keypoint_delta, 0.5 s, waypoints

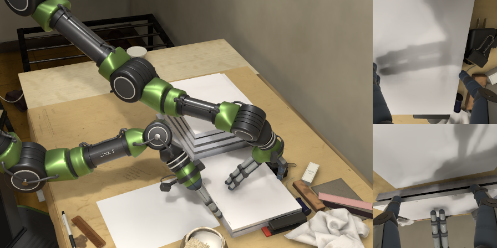R 96 954 932, 50 84 22, -35 -4 94, 126, tips 0 -77 145, 12 75 146, -12 103 128. L 257 955 991, 1 100 0, 94 -1 33, 126, tips 0 56 147, 12 -103 128, -12 -103 128. Camera 1754, 2 61 79, 100 -4 0

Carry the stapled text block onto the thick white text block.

R504513502504497500504499500t500498499i500499501m500500500 L496516496497502499496498502t500477497i500500500m500500500
